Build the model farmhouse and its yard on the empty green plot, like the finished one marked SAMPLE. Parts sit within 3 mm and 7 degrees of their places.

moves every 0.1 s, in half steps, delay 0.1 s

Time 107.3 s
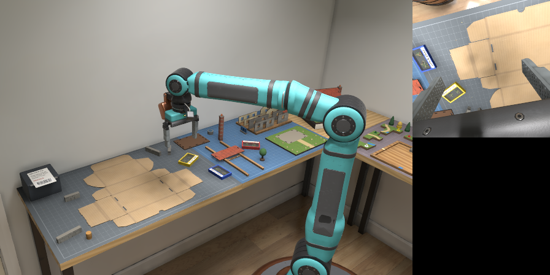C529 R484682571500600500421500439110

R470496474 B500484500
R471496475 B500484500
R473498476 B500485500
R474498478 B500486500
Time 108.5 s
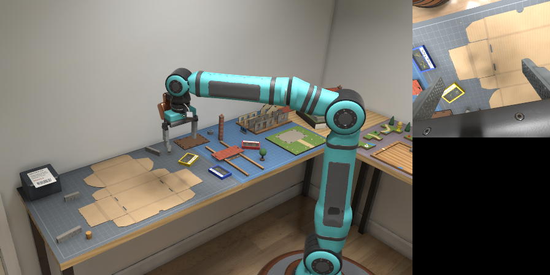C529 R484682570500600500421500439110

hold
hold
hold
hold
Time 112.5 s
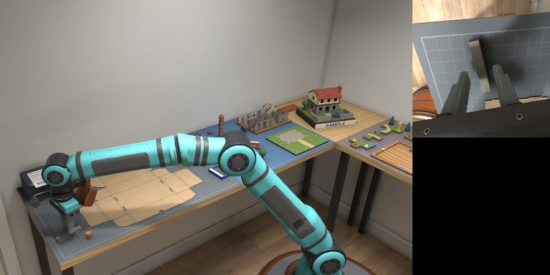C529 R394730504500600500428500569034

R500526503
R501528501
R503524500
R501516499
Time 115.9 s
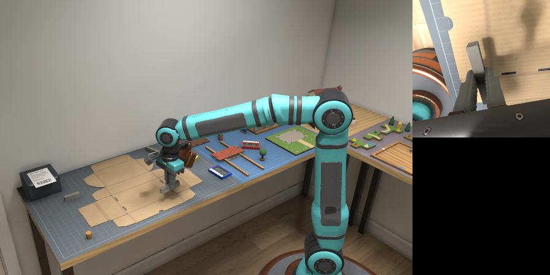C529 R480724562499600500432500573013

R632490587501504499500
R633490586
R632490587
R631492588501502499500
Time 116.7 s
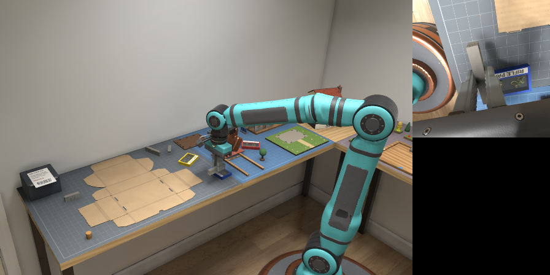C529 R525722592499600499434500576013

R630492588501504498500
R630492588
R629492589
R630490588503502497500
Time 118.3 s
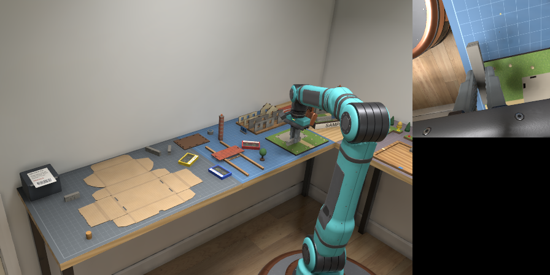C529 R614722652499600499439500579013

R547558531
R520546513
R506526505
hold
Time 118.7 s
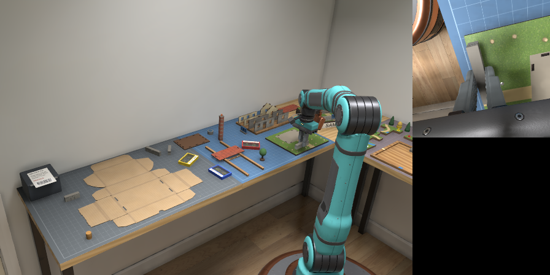C529 R622731657500600500439500579013

hold
hold
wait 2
R497498498
hold
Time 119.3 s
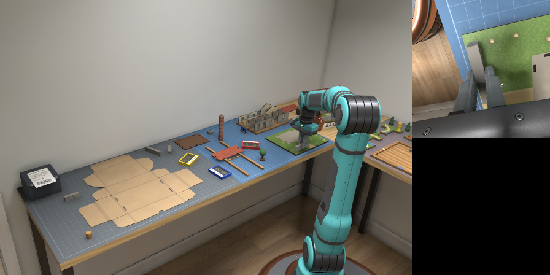C529 R622732658500600500439500579013

hold
R500498497
R500498497
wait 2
R501500498501502498500
R504502498
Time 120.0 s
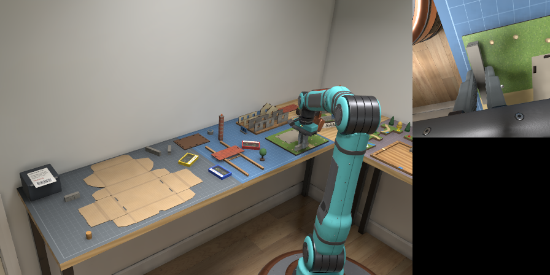C529 R622732657500600500439500579013

R504502498500502497500
R504500498
R501500498
R501502498
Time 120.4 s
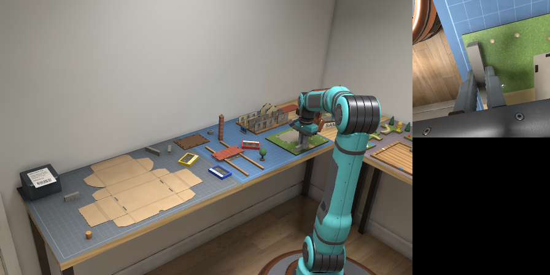C529 R623733657501600500440501580013

R500504497
R500506497
R500508497
R501508498
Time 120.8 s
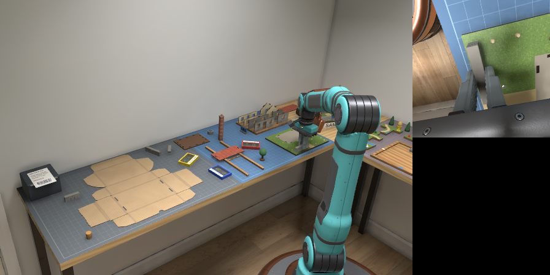C529 R623734657501600500440501580013

hold
hold
hold
R500500497500500500512
hold
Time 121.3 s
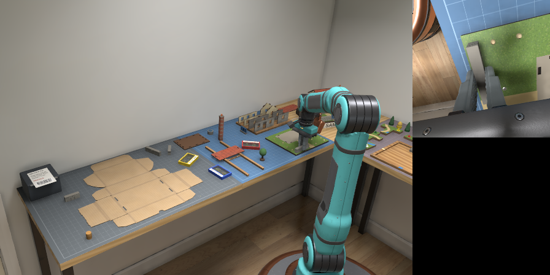C529 R623735657501600500440501580013

hold
hold
R500488497
R500470497
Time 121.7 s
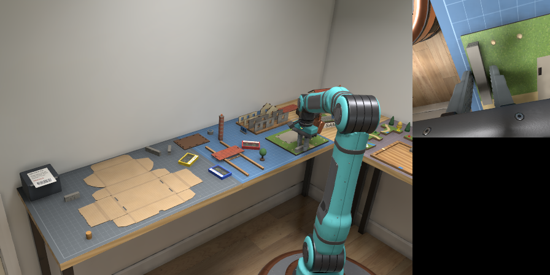C529 R623735657501600499440501580025

R492448501502498501500
R478426506502494501500
R451422515500482500500
R416430523500466500500
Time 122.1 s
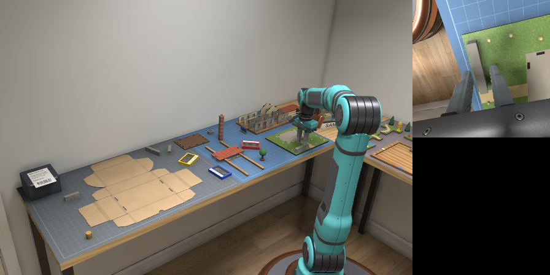C529 R619724659501600500437500577025

R387450534500448500500
R370470541500434500500
R368482546500424500500
R376490551501420502500
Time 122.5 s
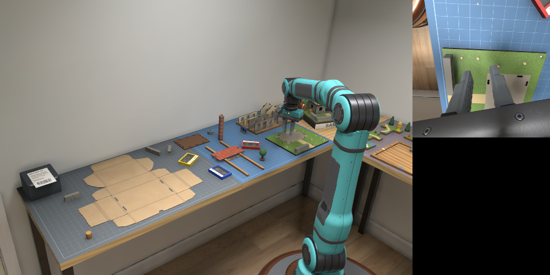C529 R599718666502600500414501550025

R385492557499418503500
R393494565499418503500
R399494575499418502500
R402494586500418502500
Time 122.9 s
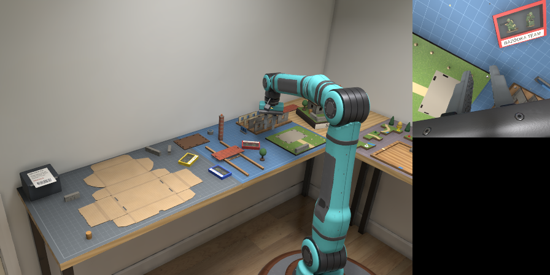C529 R580717677501600500400501503025

R407496597500420502500
R408502608500424502500
R416518605500434502500
R427540589501450503500
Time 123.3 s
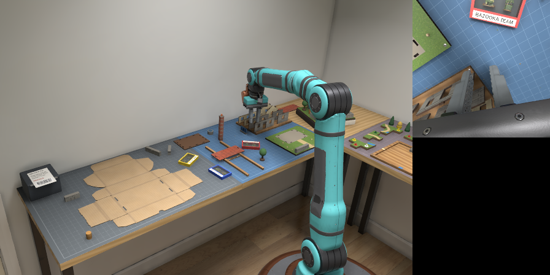C529 R564717695500600500409500458025

R449554563502468501500
R472556535502484501500
R487544513
hold
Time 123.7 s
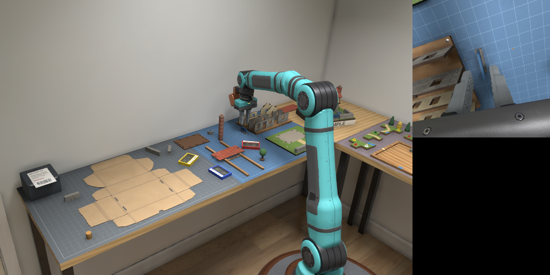C529 R557727703500600500416500446025

R498508499
hold
hold
hold
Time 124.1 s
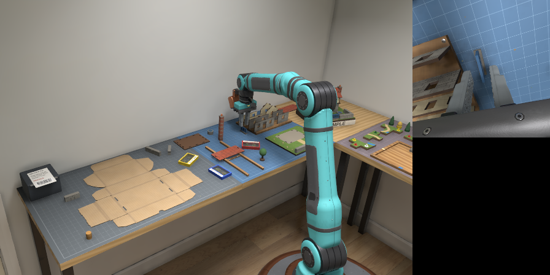C529 R557728704500600500416500446025

R503506495
R504516493
R504526493
R503532495
R502528497
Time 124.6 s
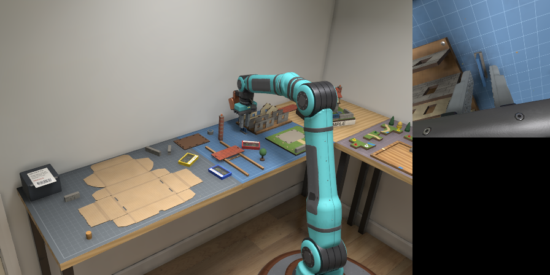C529 R557732703500600500416500446025

R501520498
R499508497
hold
hold
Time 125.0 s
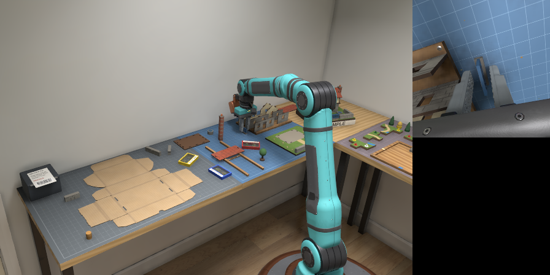C529 R558735703500600500416500446025

hold
R499498497500500500475
hold
hold
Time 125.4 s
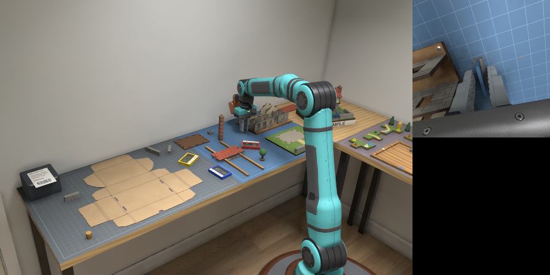C529 R557735703500600500416500446004

hold
R501494498
R501478498
R501456498
R499424497
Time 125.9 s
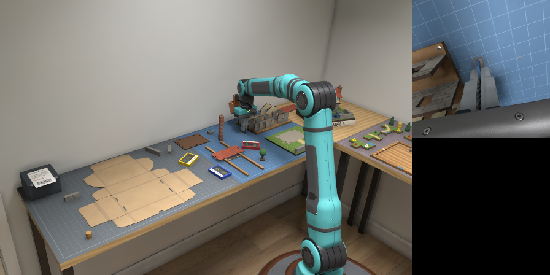C529 R558734703500600500416500446003

R503402495
R521398490500506500500
R544410480500516500500
R581434466500534500500
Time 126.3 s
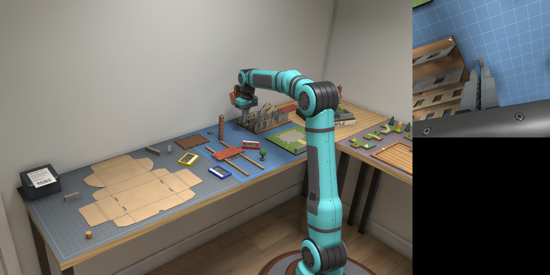C529 R559718702500600500415500447003

R609454453500550500500
R628474446500564500500
R633488444500574500500
R631500444499578497500
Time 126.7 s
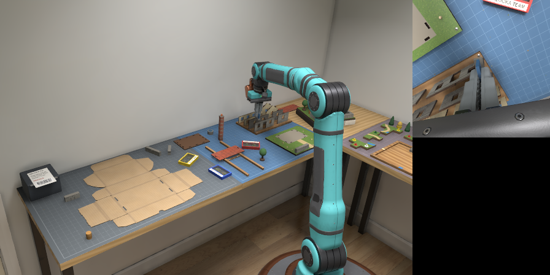C529 R578711695499600500403499476003

R626508447498582498500
R626512446500582498500
R625514447500582498500
R630516444500580498500
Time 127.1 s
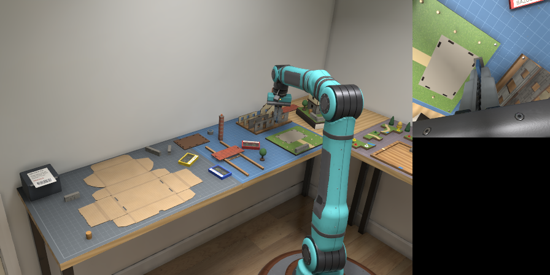C529 R600713686499600500403499524003

R631522444499578498500
R634528442499572498500
R630538440501564497500
R612554445500550497500
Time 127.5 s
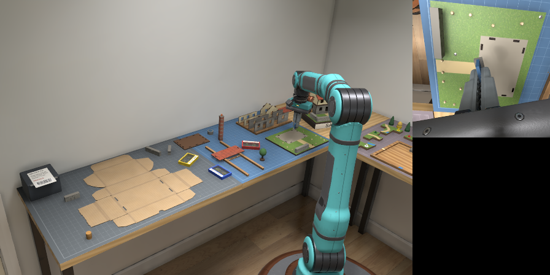C529 R623717676499600500424499565003

R585566451500536497500
R548566466500522497500
R521558478
R503536490
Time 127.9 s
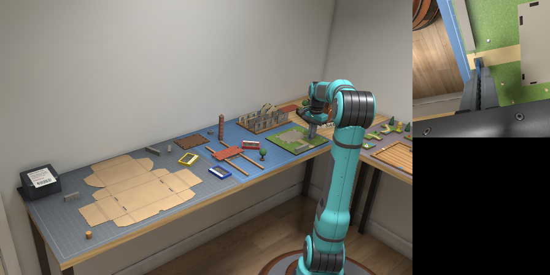C529 R637728669500600500439500579003

R499518494500500500500
hold
hold
hold
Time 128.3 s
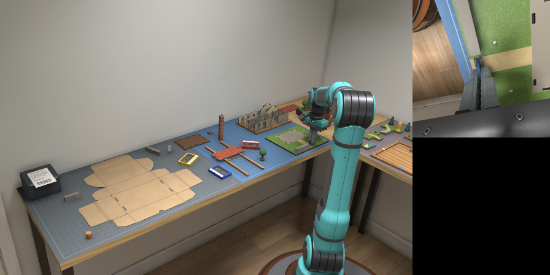C529 R637731668500600500439500580003

R498498496
R498500496500498500500
R498500496
R497500498
R498500499
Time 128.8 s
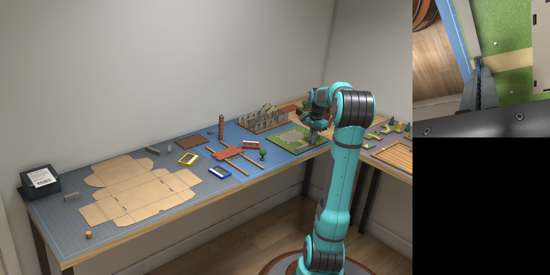C529 R636732668500600500439500579003

R500502497
R500504497
R500506497
R500510497
R500514497
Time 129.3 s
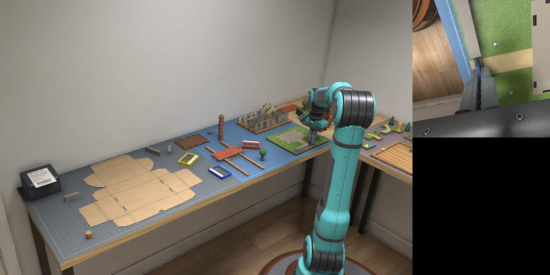C529 R636732668500600500439500579003

hold
hold
R500508497
R500502497
R500496497
R500492497501500498500
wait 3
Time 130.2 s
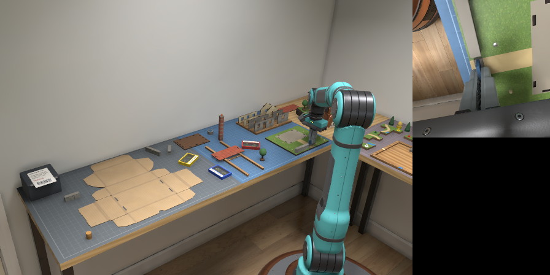C529 R636731668501600501439500579003

hold
R501498498
R501500498
hold
R500502497
R500504497
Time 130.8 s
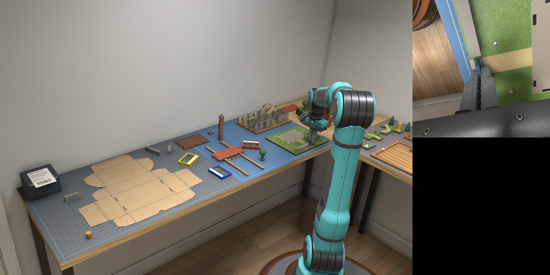C529 R636732668501600501439500579003

R500506497
R500508497
R500512497
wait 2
R500506497498500499500
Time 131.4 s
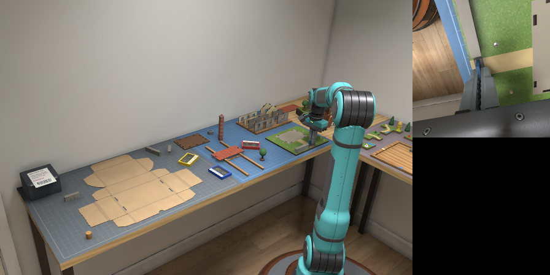C529 R636732668500600500439500579003

R500500497
R500496497500500500500
R500492497
hold
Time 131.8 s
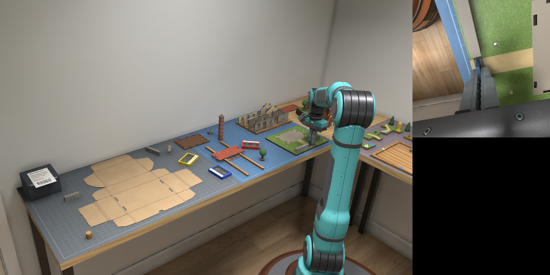C529 R636732668501600500439500579003

R500492497
hold
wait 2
R501498498500502500500
R501500498
